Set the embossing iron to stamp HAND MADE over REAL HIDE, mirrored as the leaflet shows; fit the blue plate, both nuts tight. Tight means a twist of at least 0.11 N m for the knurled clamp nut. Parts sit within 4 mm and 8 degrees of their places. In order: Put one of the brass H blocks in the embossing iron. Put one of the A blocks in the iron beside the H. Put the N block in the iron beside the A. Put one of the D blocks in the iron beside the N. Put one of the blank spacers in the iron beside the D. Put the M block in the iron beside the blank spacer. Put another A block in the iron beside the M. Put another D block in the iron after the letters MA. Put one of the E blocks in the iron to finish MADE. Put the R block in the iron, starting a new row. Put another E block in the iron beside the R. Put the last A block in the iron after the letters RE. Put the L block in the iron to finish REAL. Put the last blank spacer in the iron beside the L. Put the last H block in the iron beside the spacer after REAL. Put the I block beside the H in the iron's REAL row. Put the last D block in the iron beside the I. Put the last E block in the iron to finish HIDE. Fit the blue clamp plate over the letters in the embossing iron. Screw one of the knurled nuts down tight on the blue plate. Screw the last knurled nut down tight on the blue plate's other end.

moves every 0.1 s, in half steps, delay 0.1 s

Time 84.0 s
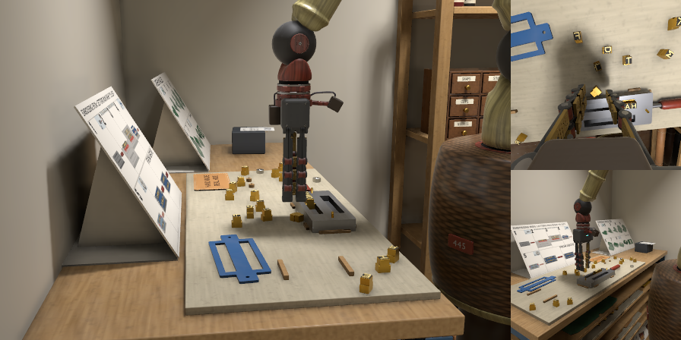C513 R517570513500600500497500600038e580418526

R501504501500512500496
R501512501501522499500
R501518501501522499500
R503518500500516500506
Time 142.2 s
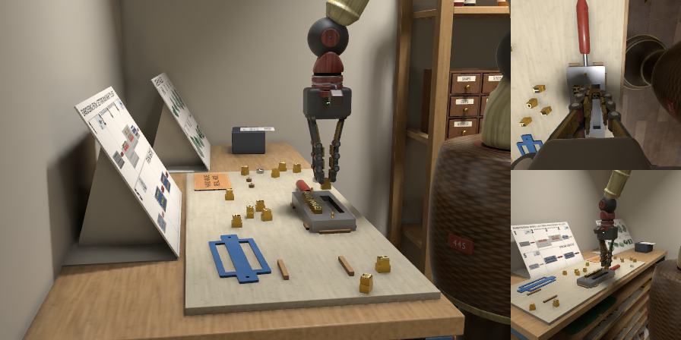C513 R536568535501600499599499512014e596413536

hold
hold
hold
hold
R501496499
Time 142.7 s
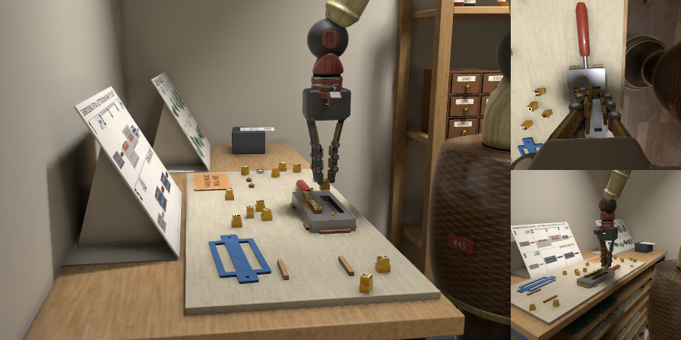C513 R536568535501600500599499511014e595413536

hold
hold
R503496500
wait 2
R504502498500498500500
R504506498
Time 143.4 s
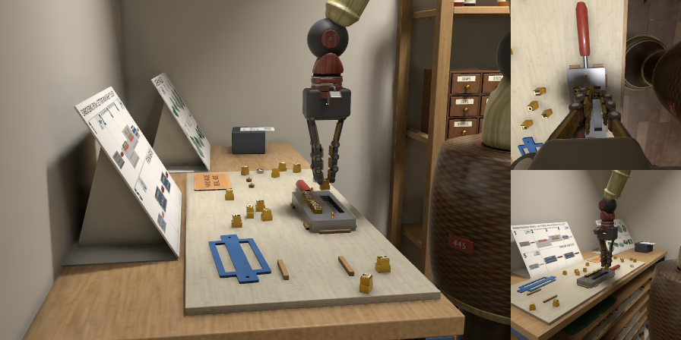C513 R536568535501600500599499512014e595413536

R504508498
R503508500
R503508500
R503508500
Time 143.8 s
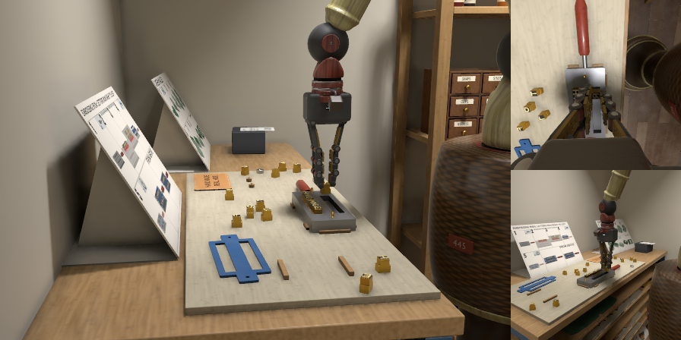C513 R536571535501600500599499512014e594414536

R503508500
R501508501
R501508501
R503508503
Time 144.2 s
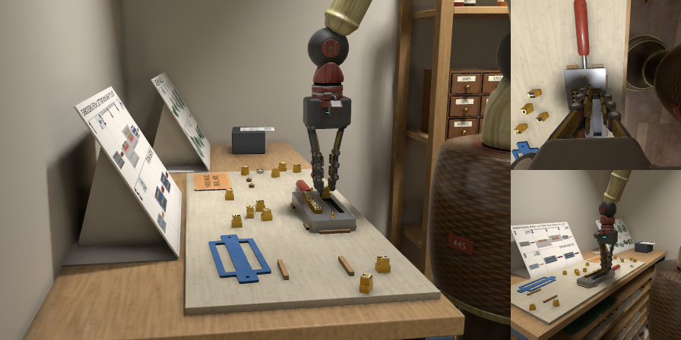C513 R536573535501600500599499512014e592415536

R501508501
R501506501
R503502500
hold
